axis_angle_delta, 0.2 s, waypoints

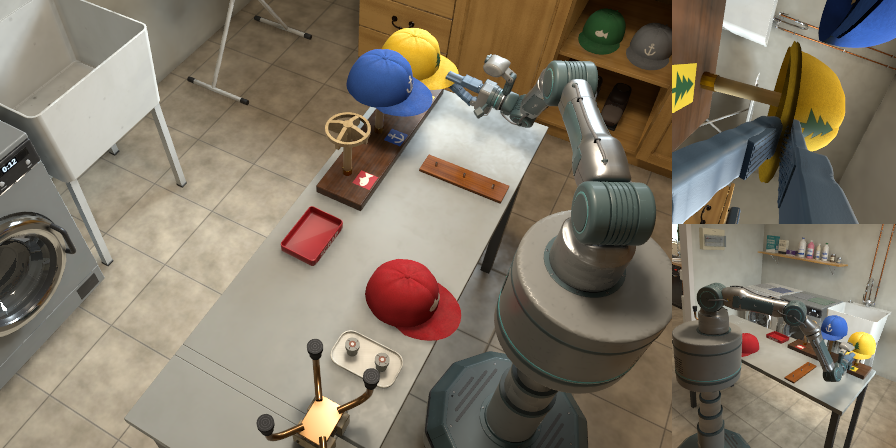R 679 -452 153, 98 19 9, -9 -2 100, 4. Base. Camera -69 923 1422, 40 -45 -80, -75 -66 0

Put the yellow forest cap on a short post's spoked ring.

position: 0.0 0.0 -0.5; rotation: -0.54 -0.80 0.24 0.5; gripper: 0.0
base: 0.1 -0.1 0.0
